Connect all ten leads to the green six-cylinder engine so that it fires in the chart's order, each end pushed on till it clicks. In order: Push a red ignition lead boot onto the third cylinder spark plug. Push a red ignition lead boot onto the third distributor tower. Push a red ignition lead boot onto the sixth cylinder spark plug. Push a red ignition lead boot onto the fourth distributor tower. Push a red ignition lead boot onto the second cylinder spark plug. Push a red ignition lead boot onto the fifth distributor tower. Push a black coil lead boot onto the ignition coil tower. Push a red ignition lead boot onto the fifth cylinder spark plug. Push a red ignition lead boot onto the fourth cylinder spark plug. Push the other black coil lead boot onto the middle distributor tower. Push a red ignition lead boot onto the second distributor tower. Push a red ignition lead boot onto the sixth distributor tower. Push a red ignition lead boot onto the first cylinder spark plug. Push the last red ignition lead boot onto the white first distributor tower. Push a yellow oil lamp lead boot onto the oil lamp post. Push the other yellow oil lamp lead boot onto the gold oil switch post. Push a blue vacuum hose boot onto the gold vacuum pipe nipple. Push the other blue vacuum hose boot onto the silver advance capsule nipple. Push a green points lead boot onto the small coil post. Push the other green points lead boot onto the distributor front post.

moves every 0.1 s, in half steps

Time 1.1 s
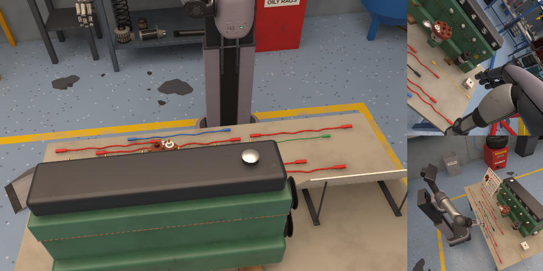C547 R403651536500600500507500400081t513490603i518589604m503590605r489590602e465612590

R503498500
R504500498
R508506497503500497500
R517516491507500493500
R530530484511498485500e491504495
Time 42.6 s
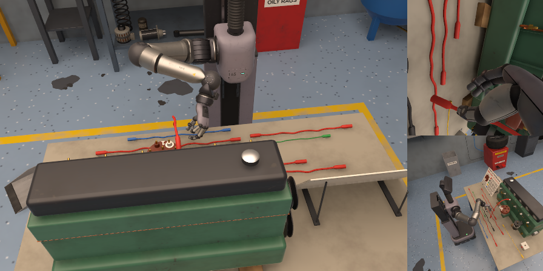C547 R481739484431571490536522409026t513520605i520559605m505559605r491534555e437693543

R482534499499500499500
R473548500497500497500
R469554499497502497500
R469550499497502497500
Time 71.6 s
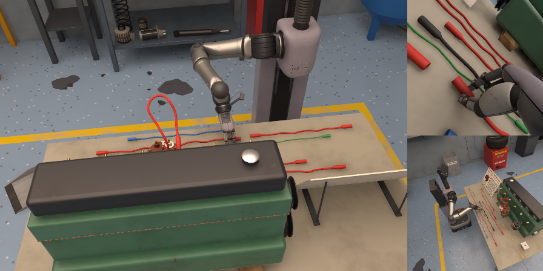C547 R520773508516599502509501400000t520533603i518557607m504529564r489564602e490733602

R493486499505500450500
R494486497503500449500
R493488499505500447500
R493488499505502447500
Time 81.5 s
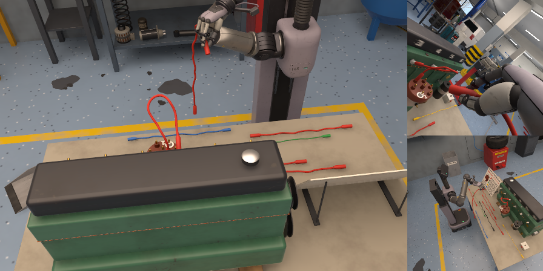C547 R498654496472589464431455444000t520534604i519557607m505529563r492531586e500685563

B501492500
B503481500
B506469500
B508458500
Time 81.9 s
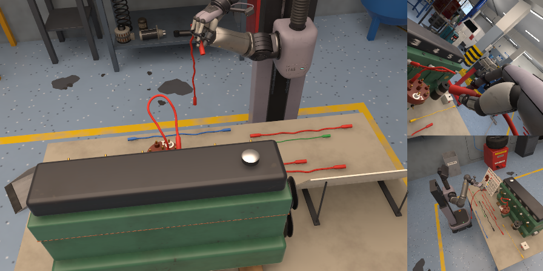C547 R492654494472589464431455444000t520534604i519557607m505529563r492531586e494685561

B509448500
B510441501
B511436501
B512432500
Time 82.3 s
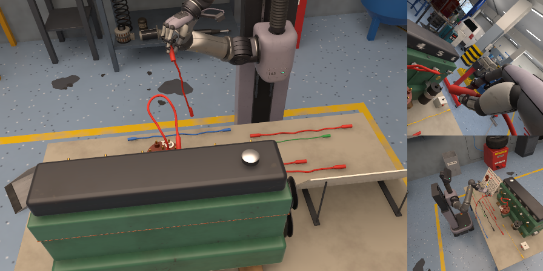C547 R469654488472589464431455444000t520534604i519557607m505529563r492531586e471685554

B512431500
B512433500
B511438500
B509444500
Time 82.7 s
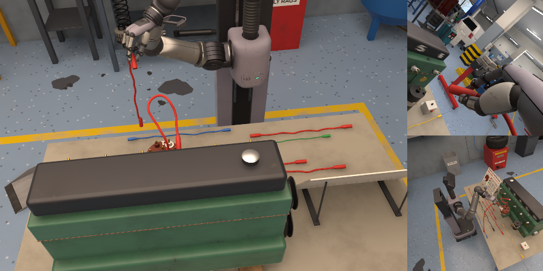C547 R442654480472589464431455444000t520534604i519557607m505528563r492531586e444685547

B508452501
B507462501
B505473500
B502485500
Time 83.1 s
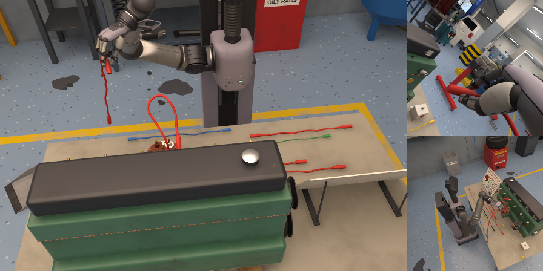C547 R426654475472589464431455443000t520534604i519557607m505528563r492531586e428685542

hold
hold
hold
hold
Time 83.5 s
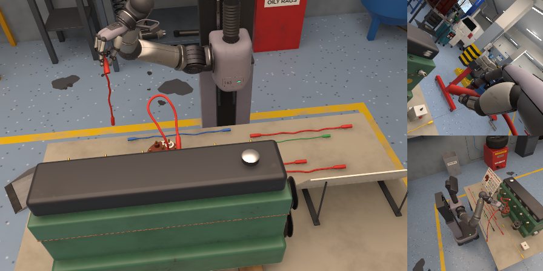C547 R426654475472589464431455443000t520534604i519557607m505528563r492531586e427685542

hold
R501498501
R507492498497504506500
R511484494491510516500
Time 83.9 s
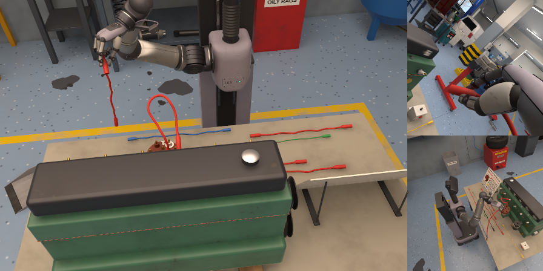C547 R425654475472589464431455444000t520534604i519557607m505528562r492531586e427685542

R508486483487514523500
R500496470487514523500
R485516457489512517500
R471538446
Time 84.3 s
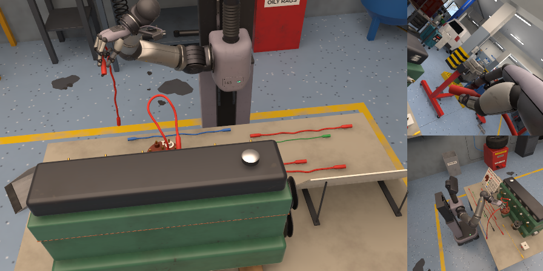C547 R425653471459583461433444452000t520534604i519557607m505528562r492531586e427685541

R460554440
R456564436
R454566431
R454568431
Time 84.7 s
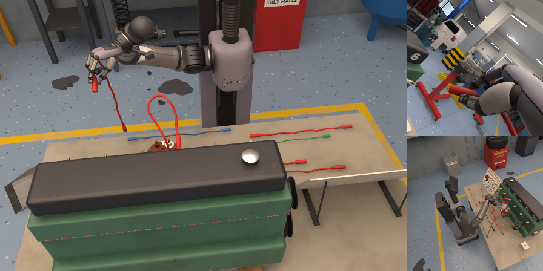C547 R418662462457581460433442454000t520534604i519557607m505528562r492531586e425690540

R454566431
R453566433
R453566433
R453566433
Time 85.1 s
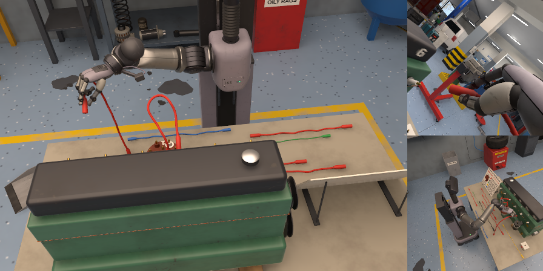C547 R410672451457581461433442454000t520534604i519557607m505528562r492531586e425693538

R454566431
R454568431
R454566431
R453568433e511520470
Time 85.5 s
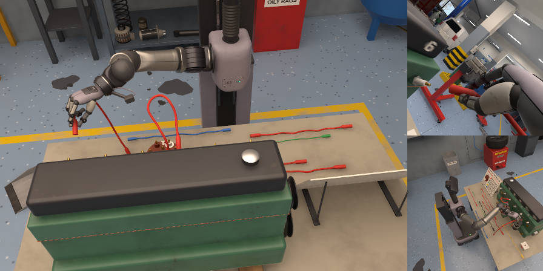C547 R403683440457581461433442454000t520534604i519557607m505528562r492531586e425696535

R462554444
R476536464
hold
hold
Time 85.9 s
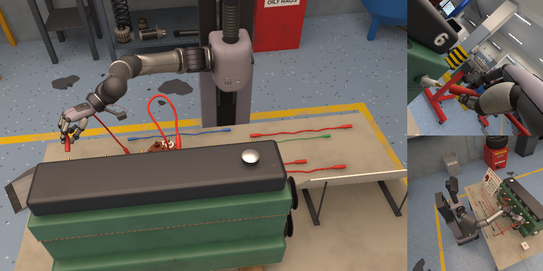C547 R397690433457581461433442454000t520534604i519557607m505528562r492531586e427698531

hold
hold
hold
R501498501
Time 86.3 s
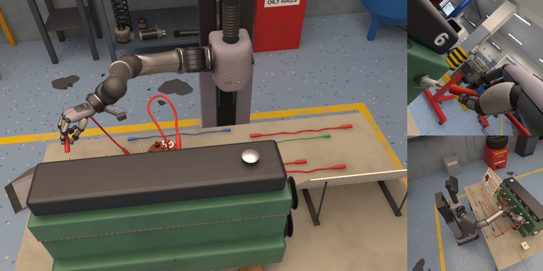C547 R397690433457581460433442454000t520534604i519557607m505528562r492531586e427698531

R503500500499498499500
R504504496497496497500
R505508491497494497500
R505510488
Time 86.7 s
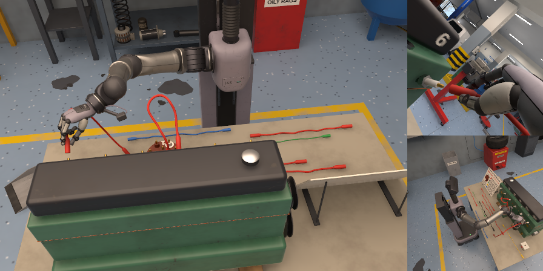C547 R397691432459581459433442453000t520534604i519557607m505528562r492531586e427698531

R505510486
R505508486
R505508486
R502508486
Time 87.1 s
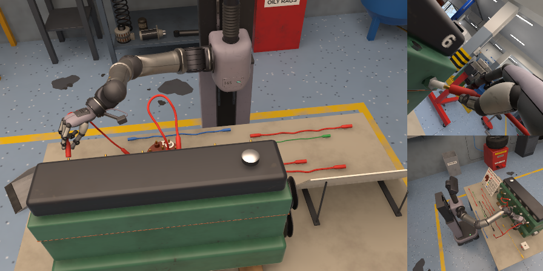C547 R398693430459581458434442453000t520534604i519557607m505528562r492531586e427698530

R502508486
R502508486
R504510484
R503514481500500500500
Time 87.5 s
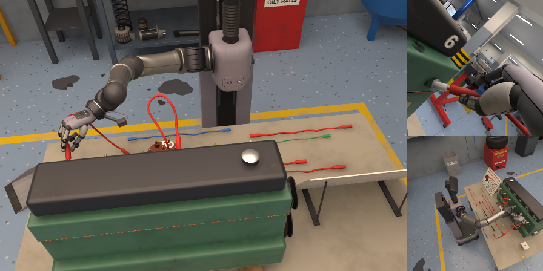C547 R398693428459581458433442453000t520534604i519557607m505528562r492531586e429698529

R502516480
R502516477
R500518476
R504518474
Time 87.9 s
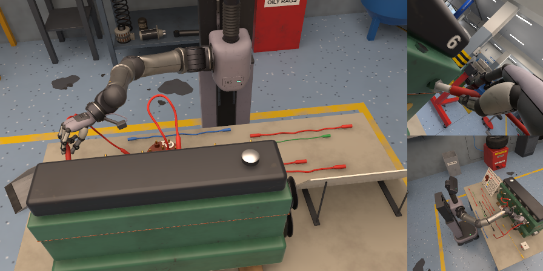C547 R398694427459581457433442454000t519533604i519556607m505528562r492530585e430698527

R503522473
R503522473t501506498r500496495
hold
Rr500496495
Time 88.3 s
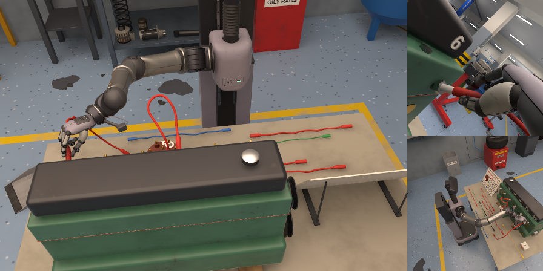C547 R398695425459581457433442454000t519532604i519555607m505528561r492529583e431698526

Rr500497496
Rr500498496
Rr500498496
hold
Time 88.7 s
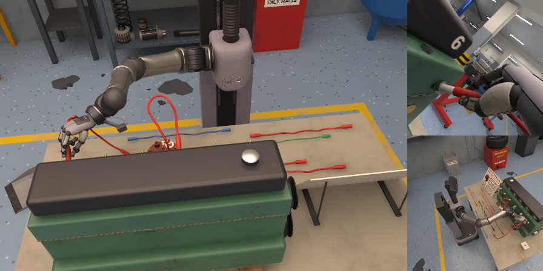C547 R398695425459581457433442454000t519532604i519555607m505528560r492528581e431698526

hold
hold
R502510491
R503506494
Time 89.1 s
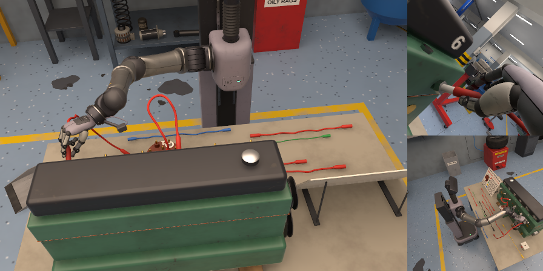C547 R398695425459581457433442453000t519532604i519555607m505528560r492528580e431698526

R503502500
R503500503
R502496507
R502494510
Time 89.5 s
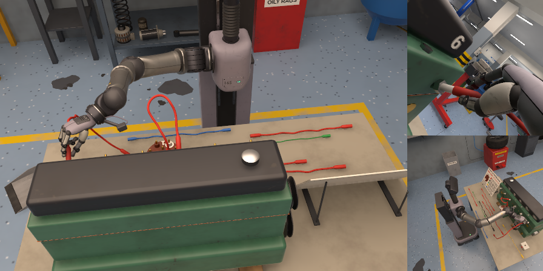C547 R398695425460581457433442453000t520532604i519556607m505528560r492528580e430698527

Rr501498496
Rt499506498
hold
Rt498506498r500498496
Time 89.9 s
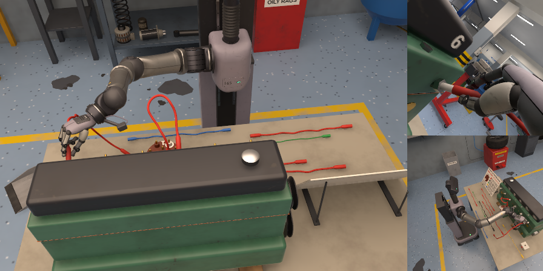C547 R398695426460581458434442452000t520533604i519556607m505528561r492528580e429698528

hold
Rt497506498
R502492507t497494500i500503500r499504505
Rt499492500i500505500
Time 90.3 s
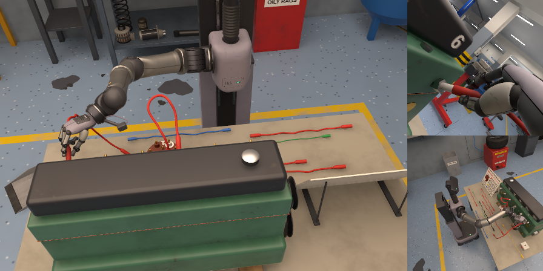C547 R398695426460581458434442452000t519532604i519557607m505528561r492529581e429698528

Rt501491500i500505500r499505505
R502496504t502489500r500505505
Rt500491500i499501499r500505505
Ri499501499r500506505
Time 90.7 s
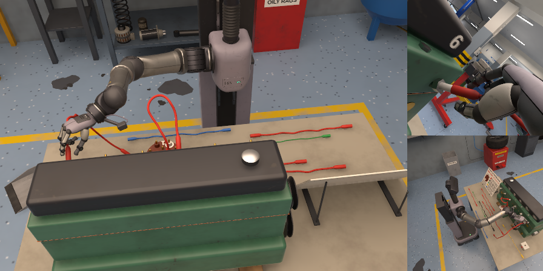C547 R398695426459581458434442453012t519520604i519561607m504529564r491534587e429698528

Rt498497500r500506505
Ri499500499r500506504
Rr500506504
Rr500507504
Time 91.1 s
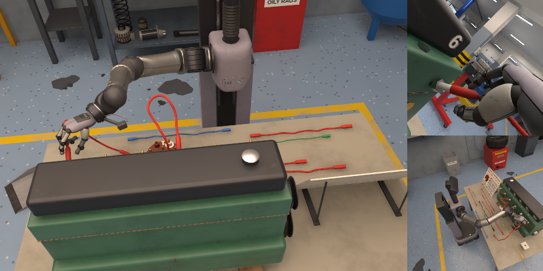C547 R398695427459581458433442453015t518518604i518562606m504529564r491540592e429698528

Rr499507504
Rr499507503
Rr499507503
Rr500507503
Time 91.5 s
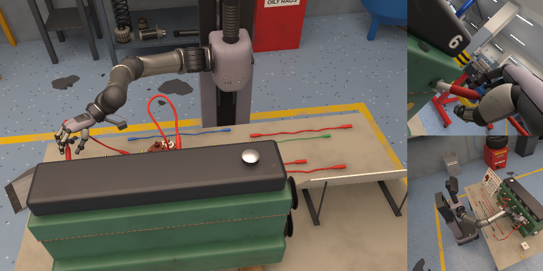C547 R398695427459581458433442453015t517518604i517561605m504529564r490549597e429698528

Rr500508503
Rr500507502
Rr499505502
Rr499504502
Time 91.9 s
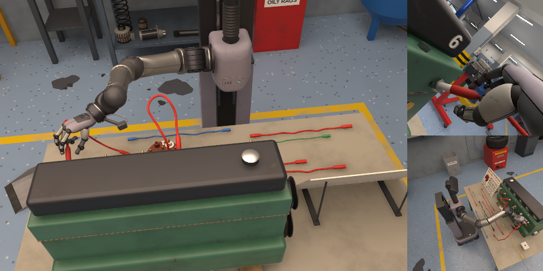C547 R398695427459581458433442453015t517517604i517561605m504529564r490559600e429698528

hold
Rr500502501
hold
R504496501
R507492501
R514484502
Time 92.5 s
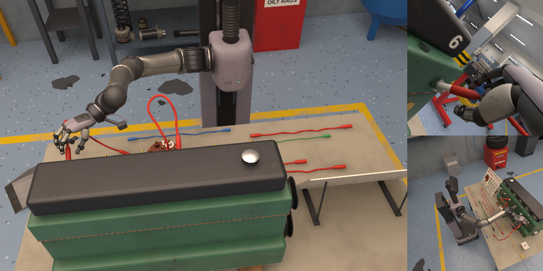C547 R398695427459581458433442453015t517517604i517561605m504529564r489561602e429698528

R521474503
R534458504
R541450505
R534458504
